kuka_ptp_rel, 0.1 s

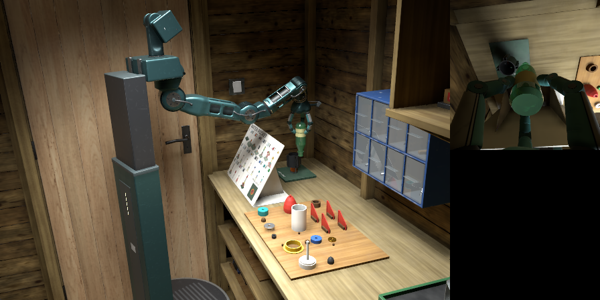R joints 20 66 53 32 -93 135, 674 -159 1054, 0 0 -100, -82 -57 0, 43, tips 0 -28 152, 28 16 152, -26 15 152. Torso joints 656. Base. Camera -713 -1530 1627, 53 78 -32, 81 -58 -5

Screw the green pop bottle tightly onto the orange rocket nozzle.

PTP_REL {A1 -1.82, A2 0.33, A3 -0.26, A4 -0.14, A5 0.25, A6 0.43}
GRIP(28.3)
